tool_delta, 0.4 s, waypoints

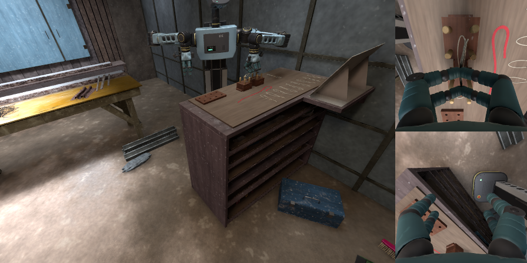R -99 374 1289, 0 100 0, 4 0 100, 89, tips 18 -53 131, 19 53 131, -19 53 131, -19 -53 131. L 349 419 1271, 0 100 0, 55 0 -83, 0, tips 19 3 109, 19 -6 110, -19 -4 109, -19 5 109. Base. Camera 1403, -5 57 82, 100 8 0

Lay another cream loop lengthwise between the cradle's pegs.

R500499500500500500501t500500500i500500500m500500500r500500500 L499500510500500500500t500486487i500521479m500519480r500479479 B500500500
